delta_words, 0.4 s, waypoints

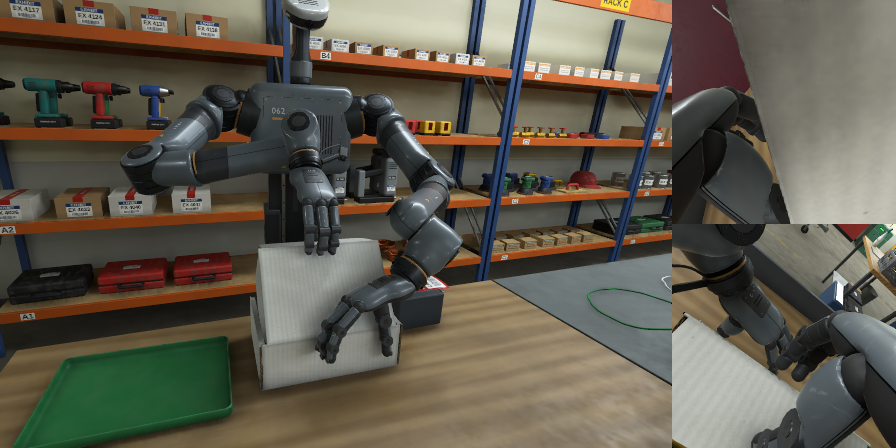R -19 227 640, 1 100 -4, 30 -4 -95, 60, tips 17 8 124, 27 85 125, 6 85 125, -16 85 121. L 49 371 517, -15 95 -26, 92 23 32, 96, tips 17 12 122, 29 -106 123, 6 -107 125, -18 -107 121. Base. Camera 439, 1 29 96, 100 -4 0

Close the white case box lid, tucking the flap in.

R down 38 near 4 tipnear 11 tipright 3 close 1t500501500i500500500m500500500r500500500 L away 1 tipaway 0t500500500i500499500m500500500r500500500 B500500500
